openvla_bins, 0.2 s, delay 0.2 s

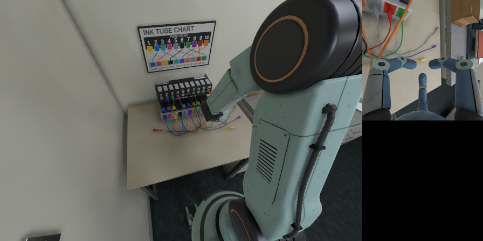R 234 -31 721, 45 3 89, 89 2 -45, 28, tips 0 -22 132, 19 11 133, -19 11 133. Base. Head -14 52. Camera 1556, 0 -62 -78

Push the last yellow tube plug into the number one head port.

143 137 143 125 142 151 51 128 128 128 128 128 128 128 128 128 128 128 128 128 128
